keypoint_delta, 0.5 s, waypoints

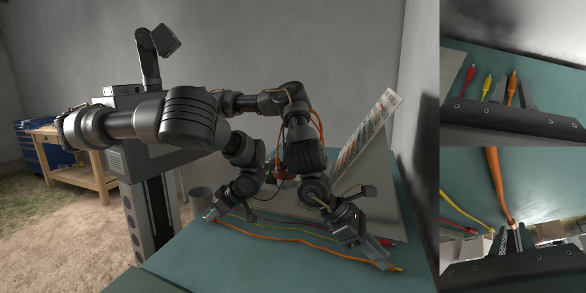R -63 411 674, -60 71 36, -51 0 -86, 26. L 329 412 437, 60 71 -37, -52 0 -85, 26. Base. Camera 1237, -2 26 97, 100 9 0

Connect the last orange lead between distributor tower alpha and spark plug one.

R500512500485498478512498523 L499511499513499520489499481 B500500500
